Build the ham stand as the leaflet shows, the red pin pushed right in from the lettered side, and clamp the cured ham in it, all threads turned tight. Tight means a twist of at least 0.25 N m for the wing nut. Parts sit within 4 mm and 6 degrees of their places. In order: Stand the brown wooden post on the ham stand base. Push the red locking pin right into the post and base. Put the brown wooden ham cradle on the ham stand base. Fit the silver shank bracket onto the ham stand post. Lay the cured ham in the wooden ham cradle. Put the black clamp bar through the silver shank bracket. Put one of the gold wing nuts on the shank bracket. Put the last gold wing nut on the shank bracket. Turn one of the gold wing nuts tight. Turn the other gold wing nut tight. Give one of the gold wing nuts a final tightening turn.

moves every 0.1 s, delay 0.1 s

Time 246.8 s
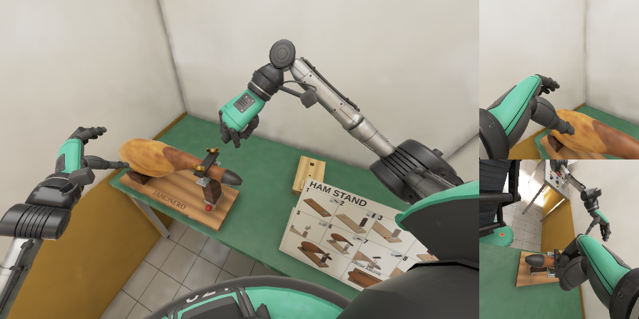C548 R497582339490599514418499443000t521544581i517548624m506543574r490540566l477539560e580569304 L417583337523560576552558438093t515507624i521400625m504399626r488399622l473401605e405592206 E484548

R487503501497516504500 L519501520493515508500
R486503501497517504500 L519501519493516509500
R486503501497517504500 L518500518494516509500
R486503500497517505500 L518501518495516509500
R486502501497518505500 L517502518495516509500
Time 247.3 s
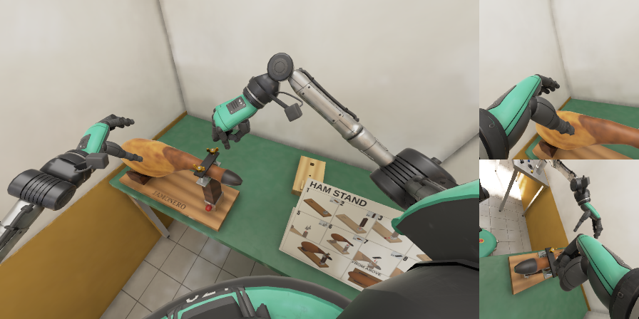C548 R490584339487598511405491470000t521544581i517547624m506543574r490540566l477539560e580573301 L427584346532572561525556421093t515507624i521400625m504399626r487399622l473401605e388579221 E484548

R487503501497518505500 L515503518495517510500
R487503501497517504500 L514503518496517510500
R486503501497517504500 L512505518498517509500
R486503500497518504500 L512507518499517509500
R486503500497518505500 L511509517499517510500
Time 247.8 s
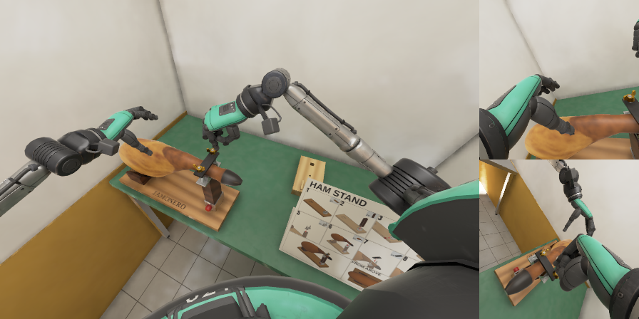C548 R483586340483598511402482501000t521544580i517547624m506543574r490540566l477539560e580577298 L435587355534582546490552415093t515507624i521400625m504399626r487399622l473401605e382566236 E484548

R486503500497517505500 L511511517500516510500
R486504500497517504500 L510513517501516509500
R487505501497517504500 L509515517502517509500
R488509501497515504500 L509514516503516509500e514503524
R489513500498513503500 L508514514503515508500e515506521
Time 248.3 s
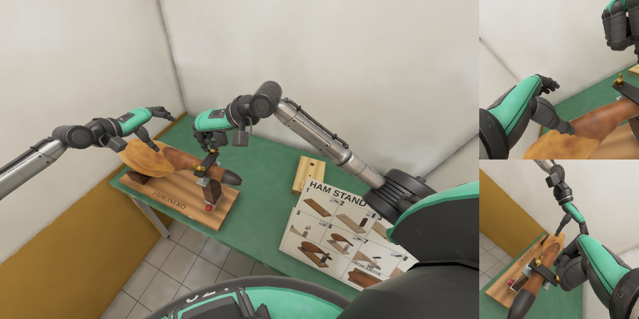C548 R476588340478597511408476532000t521544580i517547624m506543574r490540566l477539560e577582295 L440594364532587537457548423093t515507624i521400625m504399626r487399622l473401605e387563250 E484548

R492517499498509502500 L506512510503512506500e514507516
R497517499499505501500 L505509507502508504500
R500512500 L503505503502505502500
R500506500 L502502501501502501500
R500502500
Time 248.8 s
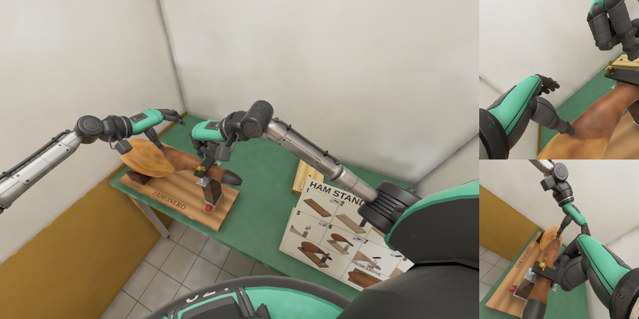C548 R473595340477597511413474543000t521544580i517547624m506543574r490540566l477539560e576585292 L443599368531588535442547434093t515507624i521400625m504399626r487399622l473401605e392566255 E484548

hold
hold
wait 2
L501499500
L502499501
hold
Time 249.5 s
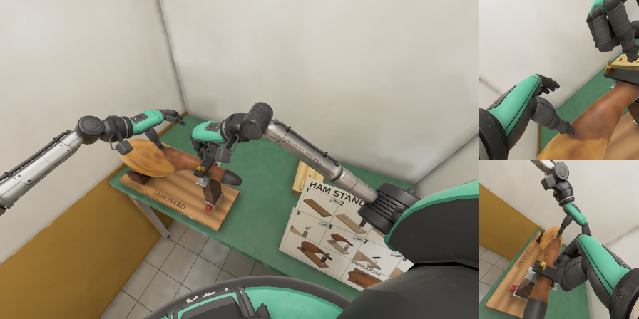C548 R473596341477597511413474543000t521544580i517547624m506543574r490540566l477539560e576585292 L443599368531588535442547433093t515507624i521400625m504399626r487399622l473401605e392566256 E484548

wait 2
Lt501499500i500499500
Lt521486502i501492497m500495499r500499500
Lt550459493i503479491m500484497r499489497l498496498
Lt557431475i505464478m500466491r497473490l494490494
Lt532416457i505466475m500458481r496466483l491485489
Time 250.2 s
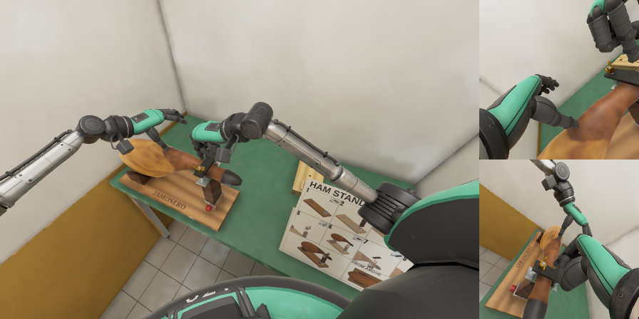C548 R473596341477597511413474543000t521544580i517547624m506543574r490540566l477539560e576585292 L444599368531588535442547433082t552483624i522385620m504388624r487392620l472399604e392566256 E484548

Lt495427457m500471484r497474485l489479481
Lm500482486r498488491
Lt483482490m500492492r499491491l496491490
Lt489493498i500499499
L500502499t494497499r499495495
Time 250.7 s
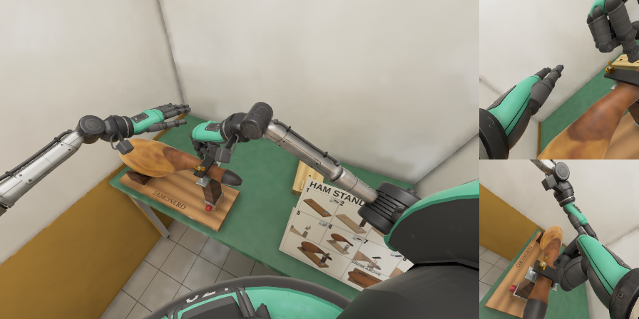C548 R473596341477597511413474543000t521544580i517547624m506543574r490540566l477539560e576585292 L444599368531588535442547433032t560399576i527357598m504348603r483358601l460377585e392566256 E484548

L500507499
L499514499t500500499
L499524500t499499499
L499531500
L499535499
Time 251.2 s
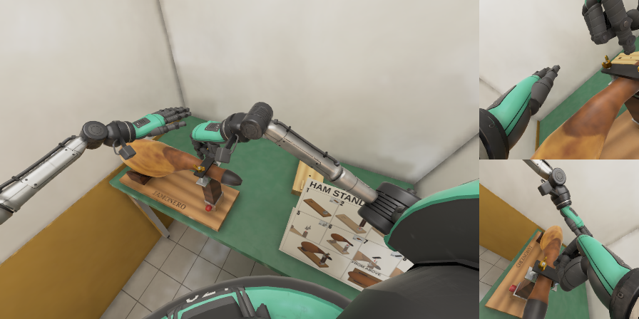C548 R473596341477597511413474543000t521544580i517547624m506543574r490540566l477539560e576585292 L443607368531588535442547433030t556396575i527356597m504347602r482355598l460377586e395570255 E484548

L499532500
L499527500
L500521499
L499516499500500501500
L500511500
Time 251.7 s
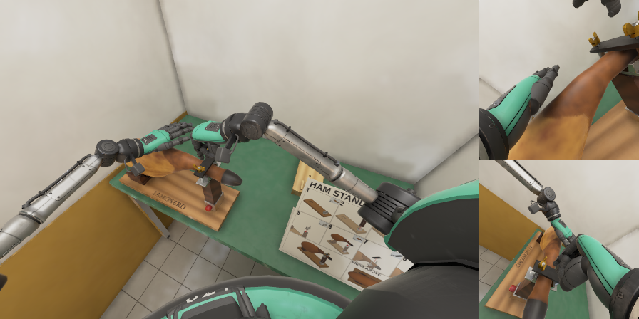C548 R473596341477597511413474543000t521544580i517547624m506543574r490540566l477539560e576585292 L443621367531588535442547433029t555396574i527356597m504347602r482355598l460377586e400576255 E484548

L500506500
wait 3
L500499500
hold
L500499500
L500499500
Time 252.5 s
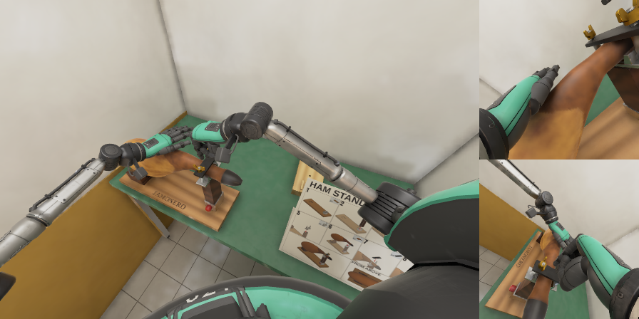C548 R473596341477597511413474543000t521544580i517547624m506543574r490540566l477539560e576585292 L443623368531588535442547433029t555396574i527356597m504347602r482355598l460377586e400577255 E484548

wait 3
L501502500
L501504500
L500506500
L500507500
L500507500
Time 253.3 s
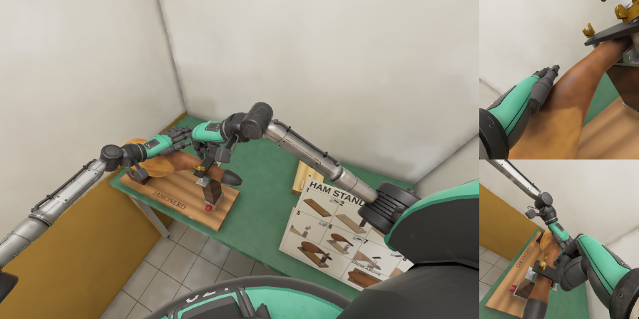C548 R473596341477597511413474543000t521544580i517547624m506543574r490540566l477539560e576585292 L443625368531588535442547433029t555396574i527356597m504347602r482355598l460377586e402578255 E484548

L500508500
L500510499
L500512499t501500500
L500512500
L499512500
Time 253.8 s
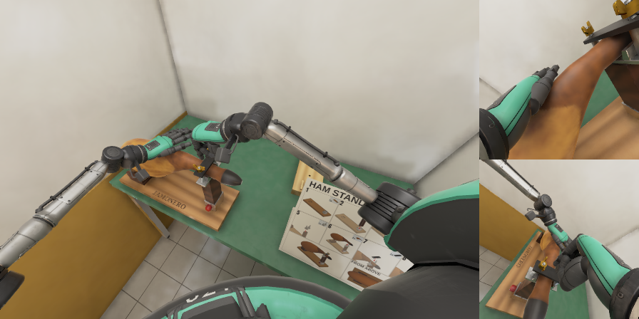C548 R473596341477597511413474542000t521544580i517547624m506543574r490540566l477539560e576585292 L443626368531588535442547433029t556396574i527356597m504347602r482355598l460377586e402578257 E484548

Lt501501501
hold
hold
R499506503 L500513500
R498513504 L500515500t499500501
R499517504
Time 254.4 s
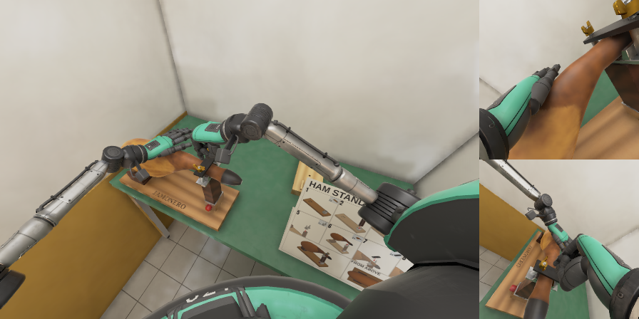C548 R473598341477597511413474542000t521544580i517547624m506543574r490540566l477539560e576586292 L443626369531588535442547433030t558397574i527356597m504347602r482355598l460377586e402578257 E484548

R499517503
R503512499 L499516500
R508506494
R507502490 Lt499500501
R501502487 Lt498500501
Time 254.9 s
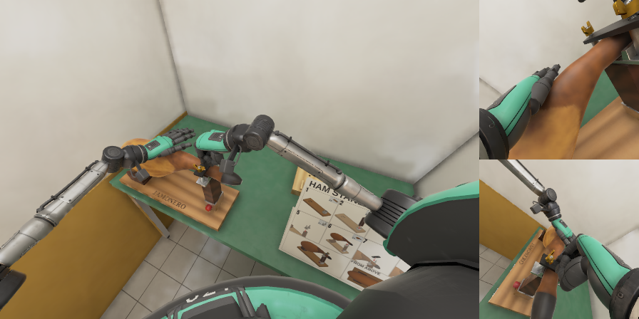C548 R475602338477597511413474542000t521544580i517547624m506543574r490540566l477539560e579587289 L443626369531588535442547433030t557396574i527356597m504347602r482355598l460377586e402578257 E484548

R493501488
R487501488
R482501492 Lt499501501
R479501497
R481500504
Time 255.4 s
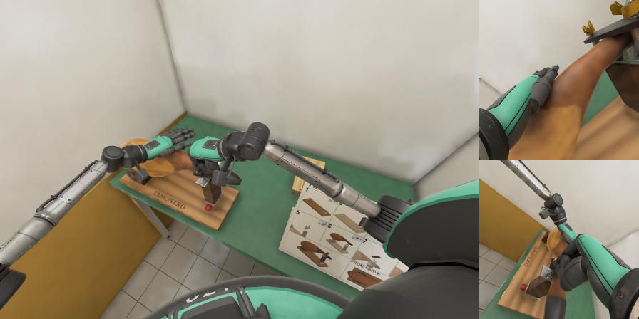C548 R469603333477597511413474542000t521544580i518546624m506543574r490540566l477539560e575589288 L442626369531588535443547433029t553396575i527356597m504347602r482355598l460377586e402578257 E484548

R484500510i499503501 Lt499500501
R489500515 Lt501500501
R496501518 L500517498
R503501519i499505502 Lt502501500
R509502519 Lt502501500
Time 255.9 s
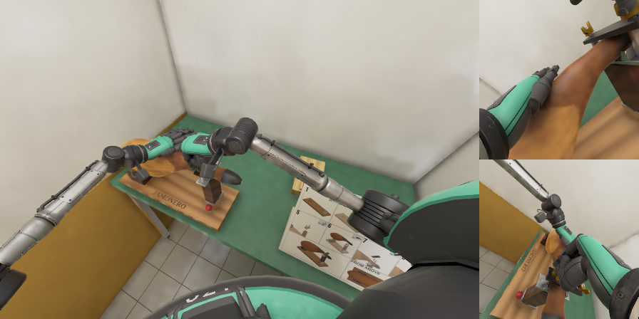C548 R466602339477597511413474542000t521544580i517546624m506543574r490540566l477539560e570589292 L443626369531588535442547433029t554396575i527356597m504347602r482355598l460377586e402578258 E484548

R514502516i499505501 L499517501
R517502512
R518501505 Lt502501501
R517501498i500503501
R513501493
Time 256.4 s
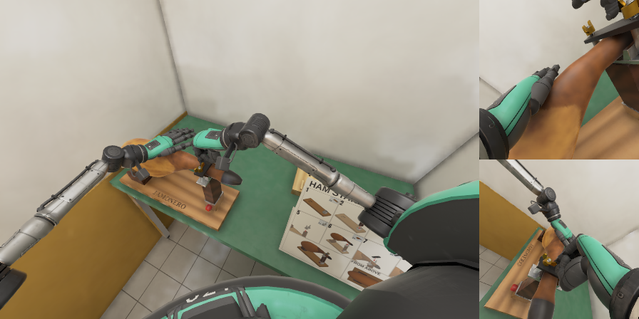C548 R474602341477597512413474542000t521544580i517551625m506543574r490540566l477539560e577587290 L443626369531588535442547433030t557397574i527356597m504347602r482355598l460377586e402578257 E484548

R506502489i500501500 Lt500501501
R498502487
R492502486i500497499 Lt499500501
R487502487i500498499
R483501490i500499500
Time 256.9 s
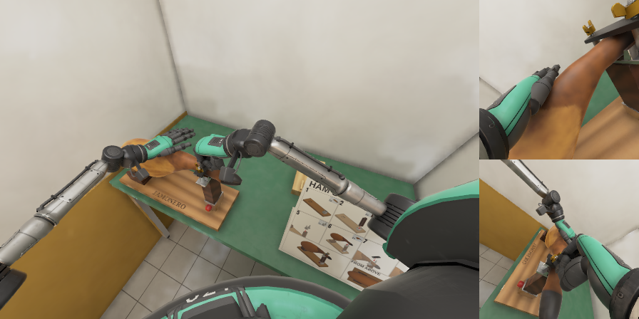C548 R473603334477597512413474543000t521544580i517547624m506543574r490540566l477539560e578588287 L443626369532588535442547433030t557397574i527356597m504347602r482355598l460377586e402578257 E484548

R480500497
R479501504i500502501 Lt500501501
R483502511i499503501
R488501515i499504501 Lt500501500
R495501518i499506502 Lt501500500
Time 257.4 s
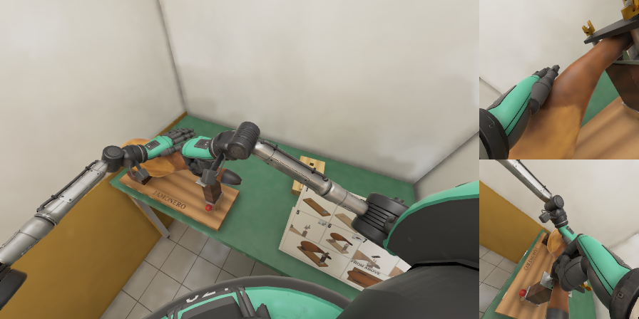C548 R465603335477597511413474542000t521544580i518546624m506543574r490540566l477539560e571589290 L443626369531588535443547433030t555396574i527356597m504347602r482355598l460377586e403578258 E484548

R502501519 Lt500499500
R509501519
R514501516i499505501 Lt500500501
R517501512
R518502507
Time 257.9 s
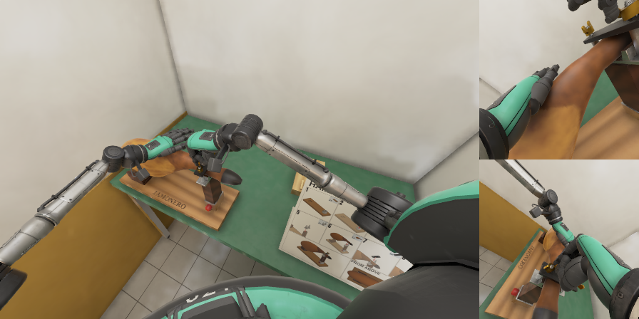C548 R470603342477597512413474542000t521544580i517550625m506543574r490540566l477539560e574587292 L443626369531588535442547433030t558396574i527356597m504347602r482355598l460377586e403578258 E484548

R516502500i499503501 Lt500501501
R513502494i499502501 Lt498500501
R507502489i500501500
R500502486i500499499
R493502487i500497499
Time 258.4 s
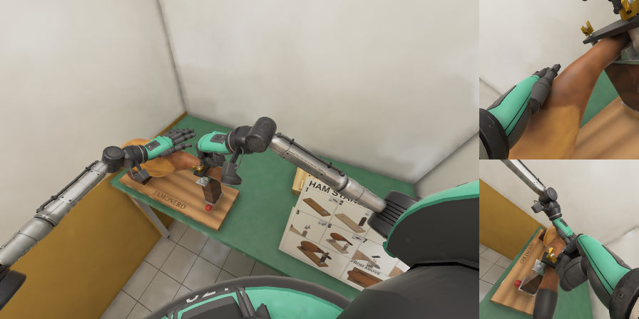C548 R475603337477597512413474543000t521544580i516554626m506543574r490540566l477539560e580587288 L443626369531588535442547433030t557396574i527356597m504347602r482355598l460377586e402578257 E484548

R487501487i501496499 Lt499500500
R482501490i500496499 Lt498499500
R479501494i500497499 Lt498499500
R480501502i500498499
R482502509 Lt499500501
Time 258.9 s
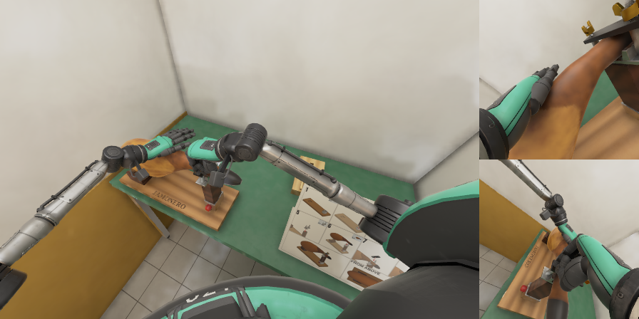C548 R468603333477597511413474543000t521544580i518544623m506543574r490540566l477539560e574589289 L443626369531588535442547433028t554395573i527356597m504347602r482355598l460377586e402578258 E484548

R488502515i500501501 Lt500501501
R494502519 Lt501501501
R501501520
R507501519i499505502
R513501516i499505502 Lt501501501
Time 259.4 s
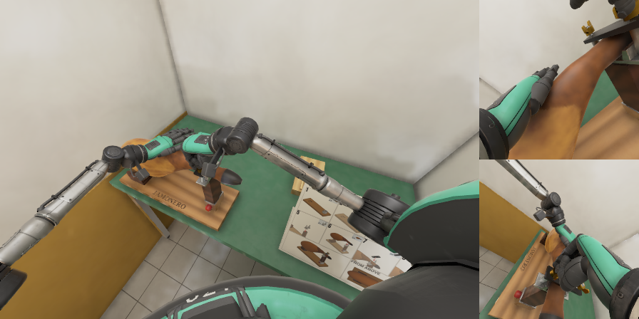C548 R467603340477597511413474542000t521544580i518545624m506543574r490540566l477539560e571588291 L443626369531588535443547433029t555395573i527356597m504347602r482355598l460377586e403578258 E484548

R517501513i499505502
R518502507i499503501
R517502500i499500500 Lt501501501
R513502494i500499500
R508502490
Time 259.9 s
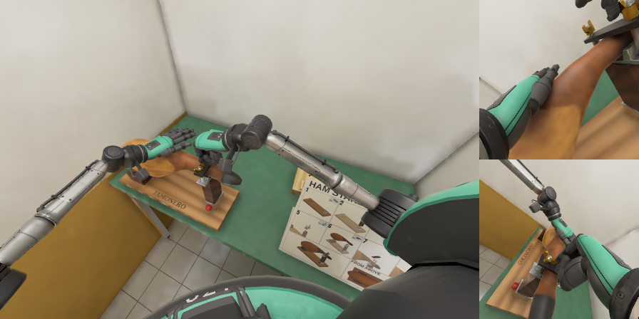C548 R475603341477597512413474543000t521544580i516553626m506543574r490540566l477539560e578587289 L443626369531588535443547433029t556396574i527356597m504347602r482355598l460377586e402578257 E484548

R501502487i500497499
R495501486i500496499
R488501487i501495498
R483501489i501495498
R480501494i500496499
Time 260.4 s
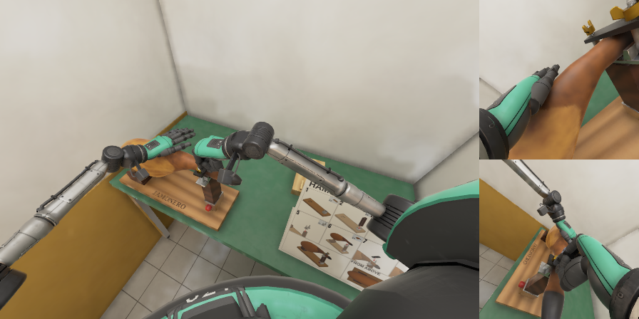C548 R472603333477597511413474543000t521544580i518546624m506543574r490540566l477539560e577589287 L442626369531588535443547433029t556396574i527356597m504347602r482355598l460377586e402578257 E484548

R479501501i500499500
R482501509i500499500
R487501514i500501500
R494501518i499503501
R500501519
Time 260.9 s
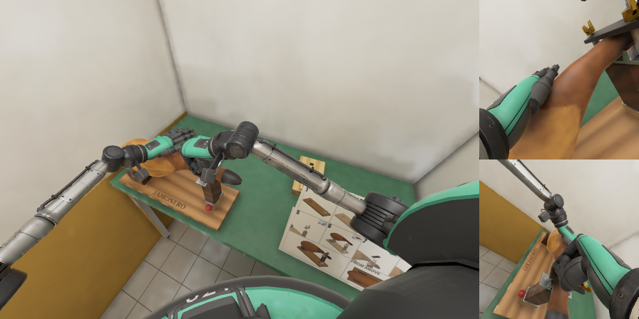C548 R465603337477597511413474542000t521544580i519541621m506543574r490540566l477539560e571589290 L443626369531588535443547433029t555396574i527356597m504347602r482355598l460377586e402578258 E484548

R507501519i499506503
R512502517i499506502
R517502514i499505502
R519502509
R518502501
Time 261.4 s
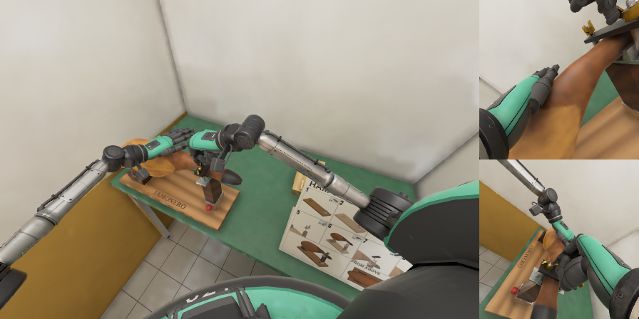C548 R471603342477597511413474542000t521544580i517552626m506543574r490540566l477539560e575587291 L443626369531588534443547433029t556396574i527356597m504347602r482355598l460377586e403578258 E484548

R515502495i499500500
R507501490i500499499
R499501487i500498499
R497500492i500496498
R498498500i500496499
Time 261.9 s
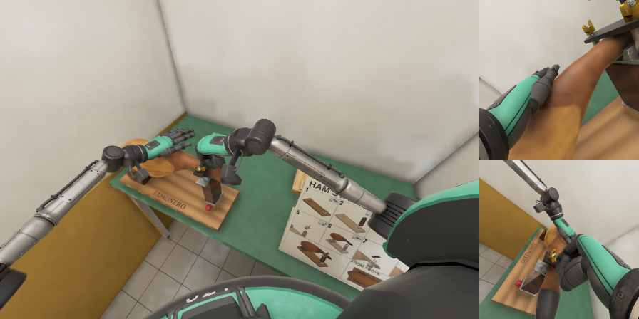C548 R475603337477597512413474543000t521544580i517551625m506543574r490540566l477539560e579587288 L442626369531588535443547433029t556396574i527356597m504347602r482355598l460377586e402578257 E484548

R499489505i500497499
R499478505i500497499
R499479503
R499490503
Ri500500501
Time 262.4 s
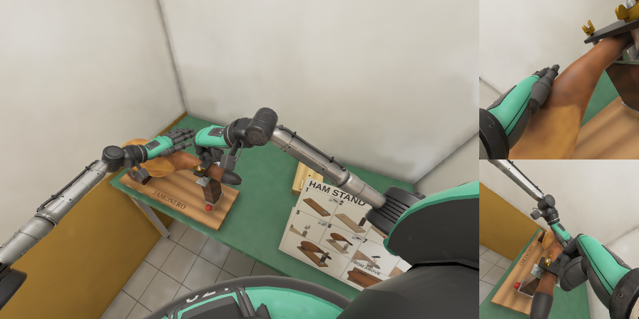C548 R475596338477597511413474542000t521544580i517548624m506543574r490540566l477539560e579585291 L443626369531588535443547433029t556396574i527356597m504347602r482355598l460377586e402578258 E484548

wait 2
Ri500499500
hold
R498502505
hold
R498502504
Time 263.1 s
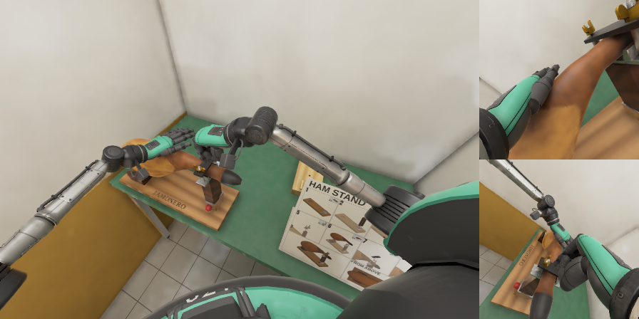C548 R475596338477597511413474542000t521544580i517547624m506543574r490540566l477539560e578585291 L443626369531588535443547433029t556396574i527356597m504347602r482355598l460377586e402578258 E484548

Ri500501500
hold
Ri500501500
R500501506
R501501513i500502501
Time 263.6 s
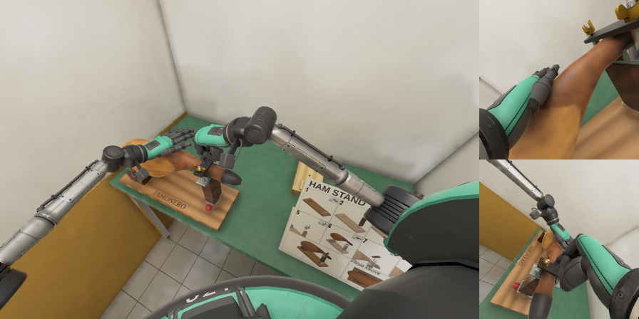C548 R475597338477597511413474542000t521544580i518546624m506543574r490540566l477539560e578585291 L443626369531588535443547433029t556396574i527356597m504347602r482355598l460377586e402578258 E484548

R503500522i500502501
R505500529
R505500529
R504501524
R502500516
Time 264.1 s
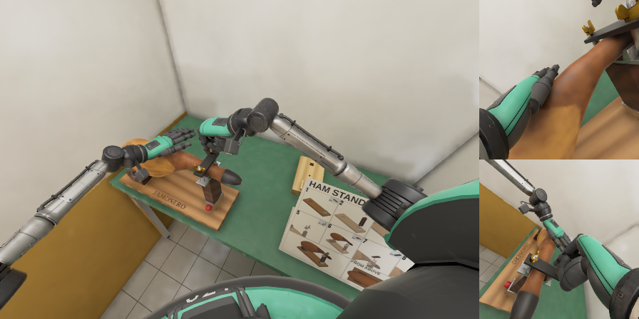C548 R477596349477597511413474542000t521544580i518548625m506543574r490540566l477539560e577583295 L443626369531588535443547433029t556396574i527356597m504347602r482355598l460377586e402578257 E484548

hold
hold
Lt499500500
hold
R499505502
R499512502
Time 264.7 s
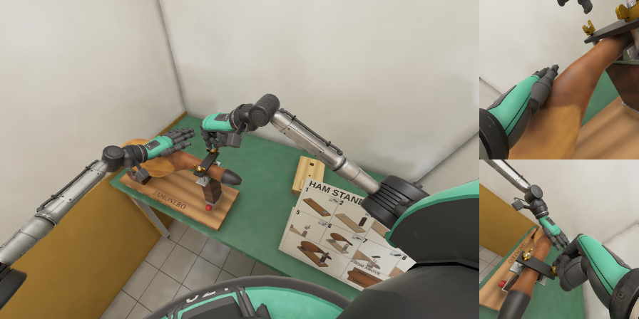C548 R478596351477597511413474543000t521544580i518548625m506543574r490540566l477539560e577583295 L443626369531588534443547433028t554395573i527356597m504347602r482355598l460377586e402578258 E484548

R499517502 Lt502501501
R499517502
R495513504
R488508507 Lt500501501
R486503511
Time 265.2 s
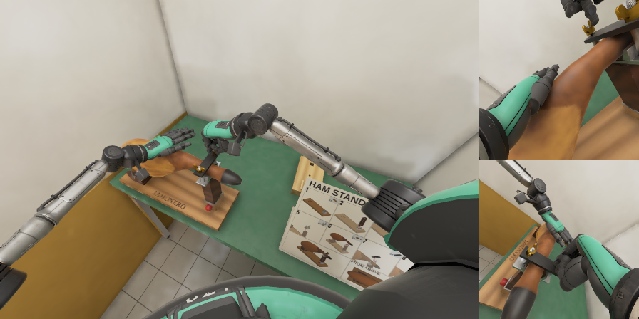C548 R476602352477597511413474542000t521544580i518548625m506543574r490540566l477539560e575585294 L442626369531588535443547433029t555395573i527356597m504347602r482355598l460377586e402578258 E484548

R490501515 Lt500501501
R496501516 Lt498500501
R503501518i499503501
R509501517 Lt498499500
R515502515i499504501 Lt499499500
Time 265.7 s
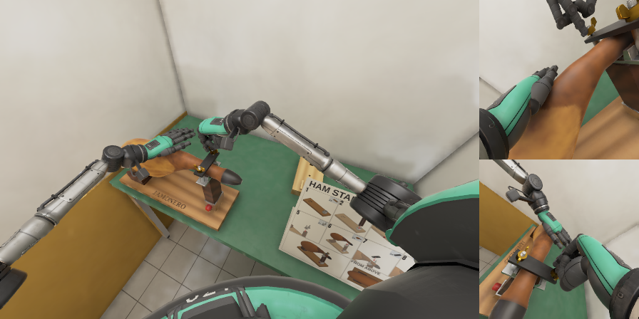C548 R474603358477597511413474542000t521544580i518546624m506543574r490540566l477539560e572583297 L443626369531589534443546433028t551395574i527356597m504347602r482355598l460377586e402578258 E484548

R517502510
R519502505500500500500 Lt500501501
R516502498i499502501 Lt500501501
R512502493 Lt501502501
R505502488i499500500 Lt501501501
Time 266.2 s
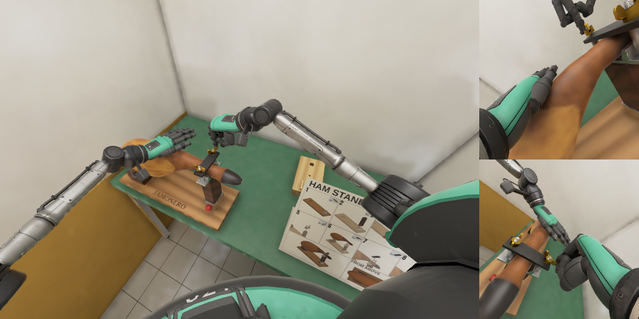C548 R482603359476596512413474542000t521544580i517551626m506543574r490540566l477539560e579582294 L443626369531588535442547433028t552394573i527356597m504347602r482355598l460377586e402578257 E484548

R499501485i500499500 Lt499500501
R492501485
R485502487i500496499 Lt498499500
R479502490i500495499 Lt498500500
R478501497
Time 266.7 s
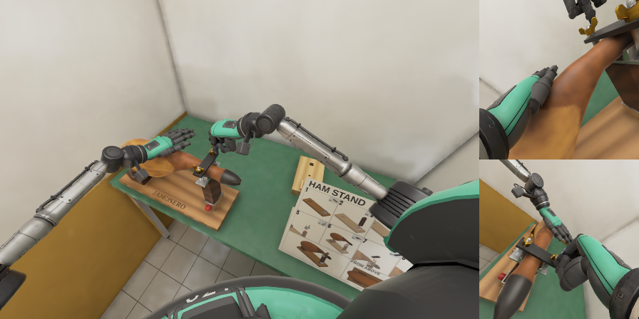C548 R480603352477597512413474542000t521544580i517548625m506543574r490540566l477539560e578584292 L442626369531588535442547433027t551394573i527356597m504347602r482355598l460377586e402578257 E484548

R480501505 Lt502502501
R484501511
R491501516 Lt502501501
R496501518i499505502 Lt502501501
R503502519 Lt501500501
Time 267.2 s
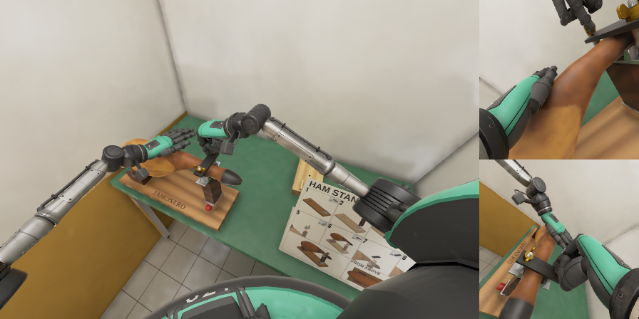C548 R473603355477597511413474542000t521544580i518544623m506543574r490540566l477539560e572584296 L443626369531589534443547432028t550395574i527356597m504347602r482355598l460377586e403578258 E484548

R509502518i499505502
R514502515
R518501511 Lt499500500
R519502505 Lt500501500
R517502498
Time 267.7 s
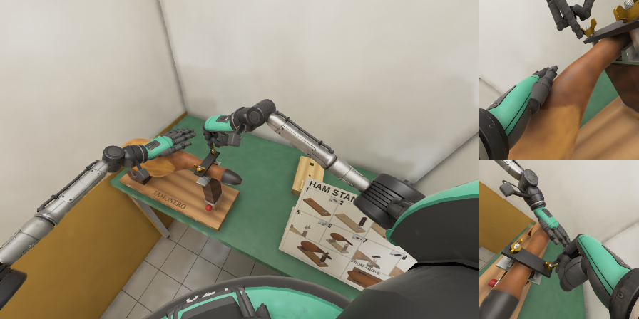C548 R479603361476596512413474542000t521544580i517551626m506543574r490540566l477539560e576583296 L443626369531588535442547433028t551394574i527356597m504347602r482355598l460377586e403578258 E484548

R512502493
R506501488 Lt501500501
R499501486i500496499 Lt503501501
R492501485i501495498 Lt500500501
R486502488i501495498 Lt499501501
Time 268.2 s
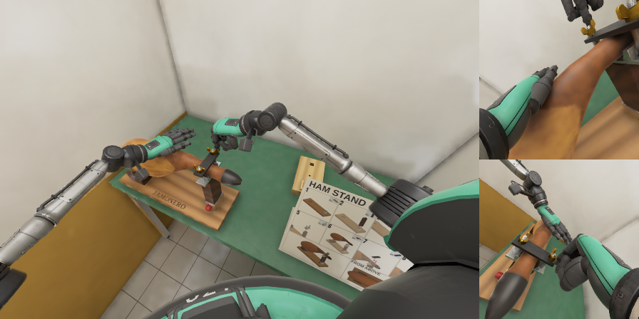C548 R483603355477596512413474542000t521544580i517551625m506543574r490540566l477539560e580583292 L443626369531588535443547433028t552395574i527356597m504347602r482355598l460377586e402578257 E484548

R481502492i500496499 Lt498500500
R480501498i500499500 Lt498500500
R480500503i500499500
R483501509i499502501 Lt500500501
R489501515i499502501
